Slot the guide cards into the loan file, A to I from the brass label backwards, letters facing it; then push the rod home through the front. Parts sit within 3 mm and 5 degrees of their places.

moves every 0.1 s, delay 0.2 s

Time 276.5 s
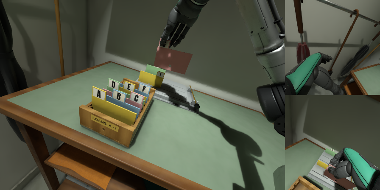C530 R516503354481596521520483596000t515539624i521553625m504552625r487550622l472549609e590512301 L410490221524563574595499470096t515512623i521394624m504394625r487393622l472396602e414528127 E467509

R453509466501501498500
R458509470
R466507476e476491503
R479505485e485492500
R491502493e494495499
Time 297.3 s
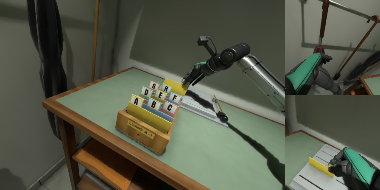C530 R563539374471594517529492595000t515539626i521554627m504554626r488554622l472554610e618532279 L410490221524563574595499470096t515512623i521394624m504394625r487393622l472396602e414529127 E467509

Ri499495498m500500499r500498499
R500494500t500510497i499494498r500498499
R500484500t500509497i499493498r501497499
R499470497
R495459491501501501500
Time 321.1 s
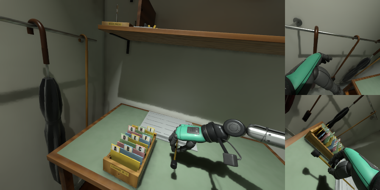C520 R545584335491597525407483533002t515537624i524554625m506554625r490542557l478541552e623524253 L398506237521563575596499473096t515512623i521394624m504394625r487393622l472396602e418532129 E467509

R485498504500497500500 B498500486
R484499504500497500500 B497499485
R483500505500497500500 B497500484
R482500505500496501500 B497500483
R481499505500496501500 B497500482
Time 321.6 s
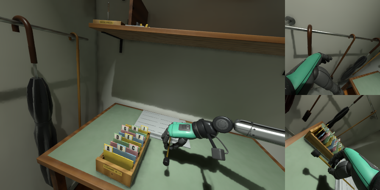C520 R537585337490597524406483529002t515537624i524554625m506554625r490542557l478541552e622525261 L398506237521563575596499473096t515512623i521394624m504394625r487393622l472396602e418532129 E467509

R480499505501496500500 B497499482
R479499505501496500500 B497499481
R479500505500496500500 B497500480
R477500505500496500500 B496500479
R476499504500496500500 B496500479
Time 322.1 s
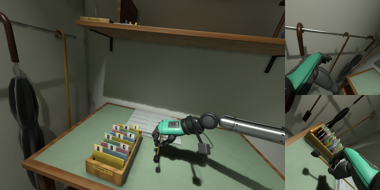C520 R527584340488596523404482522002t515537624i524554625m506554625r490542557l478541552e620527271 L398506237521563575596499473096t515512623i521394624m504394625r487393622l472396602e418532129 E467509

R476499503500495500500 B496499478
R476499504500495500500 L501499500 B496499477
R475500504500495500500 B495499477
R474500503500495500500 B496500477
R473499503500495501500 B496500476
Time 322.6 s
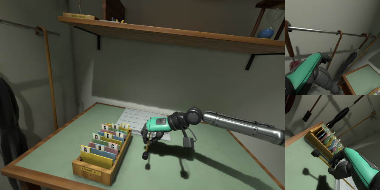C520 R515584342486597522403483515002t515537624i524554625m506554625r490542557l478541552e616533283 L399505237521563575596499473096t515512623i521394624m504394625r487393622l472396602e418532129 E467509

R472499502500495500500 B496500475
R471500503500495500500 B495499474
R472500501501495500500 B495499474
R472499501501495501500 B495499474
R471499500500495500500 B495500474
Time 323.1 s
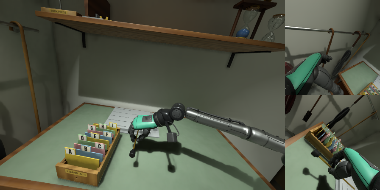C520 R502585343484597520402483506002t515537624i524554625m506554625r490542557l478541552e608542296 L399506237521563575596499473096t515512623i521394624m504394625r487393622l472396602e418532129 E467509

R470499500500495500500 B495500474
R470500499500495500500 B495500473
R470500499500494501500 B496500473
R470500498500494500500 B496499473
R469500498500495500500 B495499473
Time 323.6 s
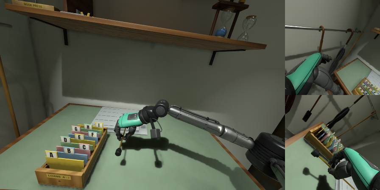C520 R487584343482597519402483497002t515537624i524554625m506554625r490542557l478541552e597551306 L399506237521563575596499473096t515512623i521394624m504394625r487393622l472396602e419532129 E467509

R469500497500495500500 B495499472
R470499496500494501500 B495500472
R470499495501494500500 B495500472
R469499495501494500500 B495500472
R470499494500495500500 B495499472
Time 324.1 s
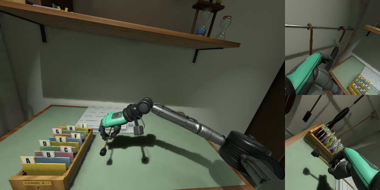C520 R472585341480597517402482487002t515537624i524554625m506554625r490542557l478541552e583557314 L399505237521563575596499473096t515512623i521394624m504394625r487393622l472396602e418532129 E467509

R471500494500495501500t499507497i499498499 B495499473
R471500494500494500500 B495499473
R471499493500494500500 B495500473
R470499492500495500500 B495500473
R471500491500495501500 B495500473
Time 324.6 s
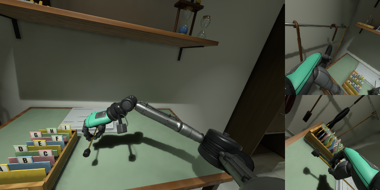C520 R457585338479597515404483478002t514537624i523555625m506554625r490542557l478541552e569561318 L399505237521563575596499473096t515512623i521394624m504394625r487393622l472396602e418532129 E467509

R472499491500495500500 B495499473
R473499492500495500500 B495499474
R473499491501495500500 B495499474
R474499490501495501500 B496500475
R474500489500494501500 B496500475
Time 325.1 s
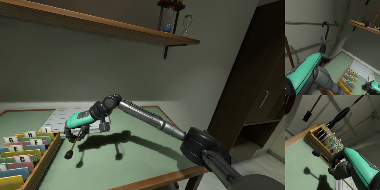C520 R442584334478597513406483469002t514537624i523555625m506554625r490542557l478541552e555562320 L399505237521563575596499473096t515512623i521394624m504394625r487393622l472396602e418532129 E467509

R475500490500495500500 B496500476
R475500490500495500500 B495499476
R477498490500495500500 B496499476
R478499489500495500500 B496499477
R478499489500496500500 B496500477
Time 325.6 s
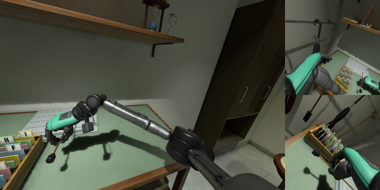C520 R430585328476597511410483461002t514537624i523555625m506554625r490542557l478541552e542562319 L399506237521563575596499473096t515512623i521394624m504394625r487393622l472396602e418532129 E467509

R478500489500496501500e479495497 B496500478
R479499489500496501500 B496500479
R481499489500496500500 B496500480
R481500489500496500500 B496500480
R482499490501496500500 B497499481
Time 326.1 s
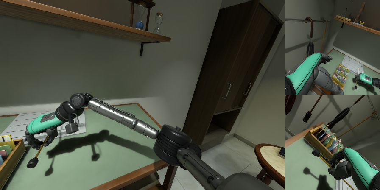C520 R419585323475596509413482454002t514537624i523555625m506554625r490542557l478541552e531561317 L399506237521563575596499473096t515512623i521394624m504394625r487393622l472396602e418532129 E467509

R483499490500496500500 B497499482
R484499490500497500500 B497499483
R485499490500497501500 B497500483
R485499490501497501500 B497500484
R486499491500497500500t501506498m500496497 B497500485
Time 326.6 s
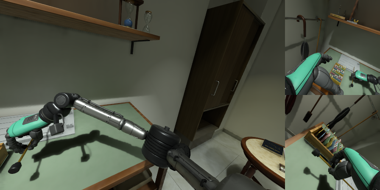C520 R410585317475597508416483449002t514537624i523555625m506554625r490542557l478541552e521559314 L399506237521563575596499473096t515512623i521394624m504394625r487393622l472396602e418532129 E467509

R487499491500497500500 B498500486
R489499491500497500500 B498500487
R490500493500498500500 B498500488
R490500493500498500500t500507498m500498499 B498499489
R491499493500498500500 B498500490
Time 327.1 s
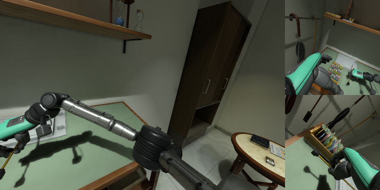C520 R404585313475597507419483444002t515537624i523555625m506553624r490542557l478541552e515558310 L399506237521563575596499473096t515512623i521394624m504394625r487393622l472396602e418532129 E467509

R492499494500498500500 B498500491
R493499495 B498500492
R494499495500499500500 B499499493
R495499496500499500500 B499500494
R496499496 B499500494
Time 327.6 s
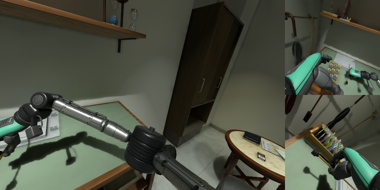C520 R400585310475597506420483442002t515537624i523555625m506554624r490542557l478541552e510557307 L399506237521563575596499473096t515512623i521394624m504394625r487393622l472396602e418532129 E467509

R496499497500499500500 B499500495
hold
R499499499 B500500498
R499500499
hold
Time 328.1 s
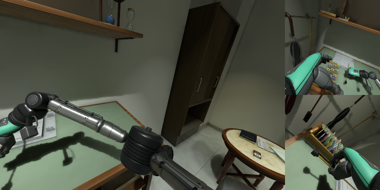C520 R398584308475597505421483441002t515537624i523555625m506554624r490542557l478541552e508556306 L399506237521563575596499473096t515512623i521394624m504394625r487393622l472396602e418532129 E467509

hold
R501499500
hold
hold
hold
E503501
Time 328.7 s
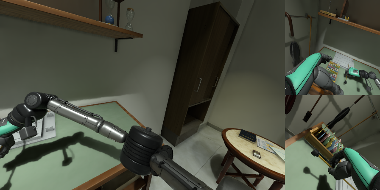C520 R398585308475597505421483441002t515537624i523555625m506554624r490542557l478541552e507556305 L399506237521563575596499473096t515512623i521394624m504394625r487393622l472396602e418532129 E467509

E520504
E548511
E583519
E616526
E642532
E656535
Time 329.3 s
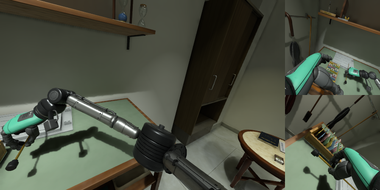C523 R410583322476597509414483452002t515537624i523555625m506554624r490542557l478541552e518555304 L401504251532563571592499460096t515512623i521394624m504394625r487393622l472396602e405531142 E475510

E658535
E646533
E623528
E590520
hold
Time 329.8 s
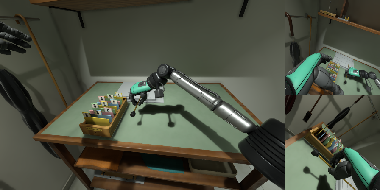C533 R498580359488597523404483522002t515537624i523555625m506554624r490542557l478541552e566551274 L444501312571563532542499409096t515512623i521394624m504394625r487393622l472396602e374527228 E518520

hold
hold
hold
hold
hold
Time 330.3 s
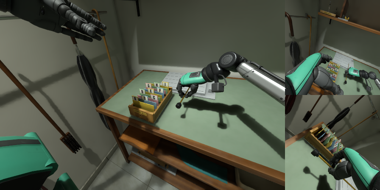C535 R538579355495597525415483550002t515537624i523555625m506554624r490542557l478541552e578550252 L473500326577563509513499401096t515512623i521394624m504394625r487393622l472396602e381526267 E536524

hold
Lt501500500i500499500
Lt524485503i501491496m500495499r500499500
Lt552455494i502480490m500483497r499490497l499497498
Lt559426475i505465475m500470490r498479491l496495496
Lt531410456i505468474m500462481r496475486l491488490
Lt495425457i504481483m500475486r496474481l489482483
Li502492491m500486489
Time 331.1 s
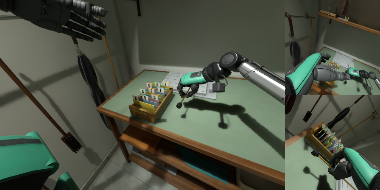C535 R539579355495597525415483550002t515537624i523555625m506554624r490542557l478541552e578550252 L473500326577563509512499401082t565474619i523376615m504377622r487383619l471394602e381526267 E536524

Lt484482490i500497497m501494494r499494495l496495494
Lt493499501i495513512m500509506r500505504l499498498
Lt493514510i490545526m499555520r501536519l501513509
Lt486529512i490577526m500596498r505581507l507549513
Lt475541506i496576512m502590463r506590472l514576490
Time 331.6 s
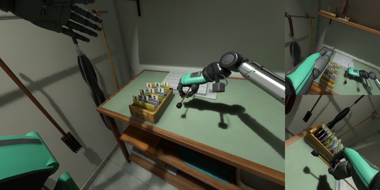C535 R539579355495597525415483550002t515537624i523555625m506554624r490542557l478541552e578550252 L473500326577563509512499401031t561400576i526359601m504349605r483359602l461381590e381526267 E536524

Lt470541495i500547501m503552454r505563448l514564465
Rt499506498i500496499m500498500 Li501520497l513531457
Lt488515496l507505477
Lt495506498m500501497r501500494l501501491
R497500497 Lt499502499i500503499m501501498
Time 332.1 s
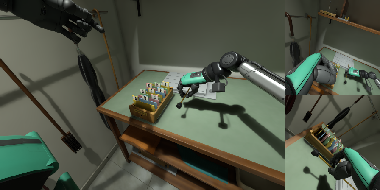C535 R539579355495597525415483550002t515537624i523555625m507554624r490542557l478541552e578550252 L473500326577563509512499401000t531444585i517445626m506455582r489459577l476459576e381526267 E536524

R489501488i499498499m499496498 Lt498502499i501503499m501500496l500500498
R479503478 Lt498502498i501504499l500500499
R471505470
R467506465
R465506463t501506499
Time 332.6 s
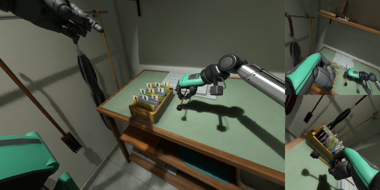C535 R535579350495597526415483550002t514537623i524554625m506555625r490542557l478541552e581553250 L473500326577563509512499401000t522455581i517450625m507456575r490459566l478461560e381526267 E536524

R465506463499499500500e512509487 L499503502501501500500
R465506463e510506489 L498513508503503501500
R465505464 L496526515506506502500
R465506464 L495538521508509504500
R464506464 L493544525509511504500
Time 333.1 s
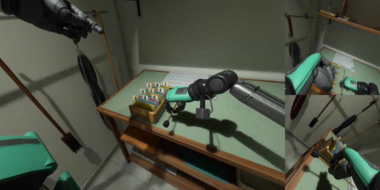C535 R518582333495597525415483550002t514537624i524554625m506555625r490542557l478541552e588559243 L473502328577563509511501401000t521456580i518452625m507456575r490459566l478461560e381527266 E536524

R465506463500499500500 L493547528510512504500
R465506463 L493548528511512504500
R465506463 L493548528511512505500
R465505464 L492548528511511505500
R465506464e492506503 L492548528510511504500e501515508
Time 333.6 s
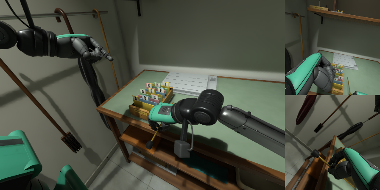C535 R501586314495597526415483549002t514537624i524554625m506555625r490542557l478541552e589563240 L469524340574567505492516402000t521456580i518452625m507456575r490459566l478461560e379534258 E536524

R465506464499499500500e490507505 L493548528510512504500
R464506465e486508507 L493547528511512505500
R462507471e480510510 L494548528511512505500
R459508485500499500500e473507515 L496547526512512505500
R458509501500498501500e468501519 L501547523512513505500
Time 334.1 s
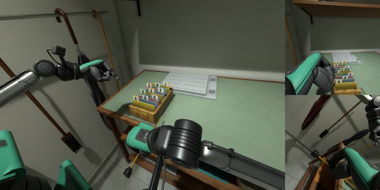C535 R484588296495597525414483549002t514537624i524554625m506555625r490542557l478541552e584567242 L465548354569572502471531410000t521456580i518452625m507456575r490459566l478461560e380542262 E536524

R460509516e469489523 L509544518513513505500
R465508523e471486522 L516539512512513505500
R471506523500499500500t501507498i499497499e473490516 L518529505510510504500
R479505517e478497510 L515519502508507503500
R489502510 L508508500
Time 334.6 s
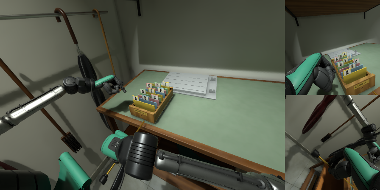C535 R464593296494597525413483547002t514537624i524554625m506555625r490542557l478541552e569566251 L467571364564577502450544426000t521456580i518452625m507456575r490459566l478461560e383548273 E536524

L503503499
L500499499500500500500
hold
R500499500
R500498501501501500500 L500500500
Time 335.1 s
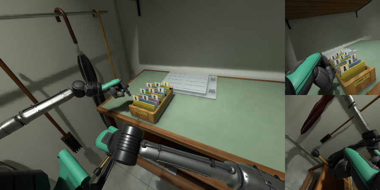C535 R458594301494597524413483546002t515538624i523555625m506555625r490542557l478541552e563565254 L471576365562579504444547432000t521456580i518452625m507456575r490459566l478461560e384549277 E536524

R500496503502502500500
R500495504502503499500
R500495505502504499500
hold
hold
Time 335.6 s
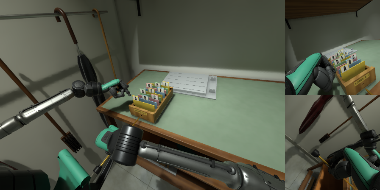C535 R458593302495596526414482548002t515538624i523555625m506555625r490542557l478541552e563564254 L470576365562579504444547432000t521456580i518452625m507456575r490459566l478461560e384549277 E536524

R501499500
hold
hold
R501500501
R502500503
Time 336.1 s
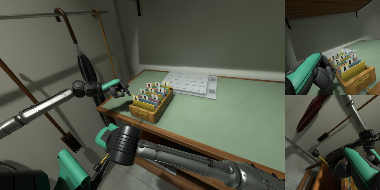C535 R459592303496596528415482550002t515538624i523555625m506555625r490542557l478541552e562564254 L471576365562579504444547432000t521456580i518452625m507456575r490459566l478461560e384549277 E536524

R503499504e502495501
R503499504e503491502
R503499504e504489503
R502500504e504490503
R502499503e502493502
